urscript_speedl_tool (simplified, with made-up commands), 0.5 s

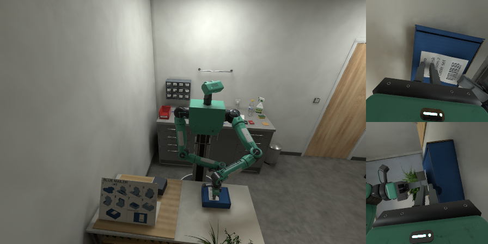R 293 1156 971, -42 22 -88, 7 98 21, 10. L 272 1164 875, 0 100 -1, 5 1 100, 14. Base. Camera 2122, 1 49 87, 100 -2 0

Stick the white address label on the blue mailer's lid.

right: speedl(in_tool([0.003, 0.001, -0.043, -0.02, 0.01, 0.03]), a=5)
right: rq_move(231)
left: speedl(in_tool([0.000, 0.000, 0.000, 0.00, 0.00, 0.00]), a=5)
left: rq_move(222)
set_base([0.000, 0.000, 0.000])
